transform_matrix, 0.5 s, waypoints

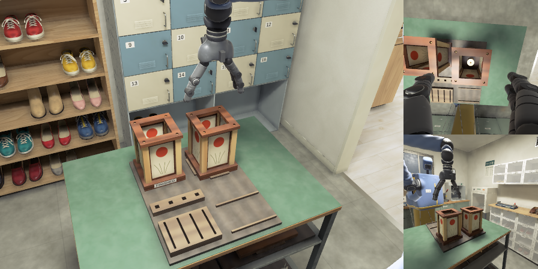R 834 -215 322, 0 0 -100, -18 -98 0, 152, tips 0 -92 177, 15 90 178, -15 90 178. Base. Camera 67 369 880, 65 -46 -61, -56 -83 2
matrix: 0.983 -0.182 0.004 0.834 -0.182 -0.983 0.000 -0.215 0.004 0.000 -1.000 0.322; gripper: 0.152; thumb: 0.000 -0.092 0.177; index: 0.015 0.090 0.178; middle: -0.015 0.090 0.178
base: 0.000 0.000 0.000

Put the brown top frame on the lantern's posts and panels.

matrix: 0.983 -0.183 0.001 0.834 -0.183 -0.983 -0.002 -0.216 0.001 0.001 -1.000 0.334; middle: -0.015 0.090 0.179
